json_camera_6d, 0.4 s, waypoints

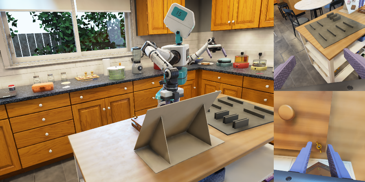R 207 152 1088, 6 96 27, 90 -17 40, 40. L 795 -341 1820, -1 72 -69, -99 7 8, 128. Base. Camera 535, -6 -96 -28
{"right": {"position": [0.207, 0.152, 1.088], "rotation": [-0.435, -0.222, 0.873, 0.899, -0.173, 0.403], "gripper": 0.040}, "left": {"position": [0.795, -0.341, 1.820], "rotation": [-0.107, -0.688, -0.718, -0.994, 0.068, 0.083], "gripper": 0.128}, "base": [0.000, 0.000, 0.000]}

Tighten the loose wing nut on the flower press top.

{"right": {"position": [0.207, 0.152, 1.088], "rotation": [-0.983, 0.012, 0.181, 0.170, -0.284, 0.944], "gripper": 0.040}, "left": {"position": [0.795, -0.341, 1.820], "rotation": [-0.107, -0.688, -0.718, -0.994, 0.069, 0.083], "gripper": 0.128}, "base": [0.000, 0.000, 0.000]}
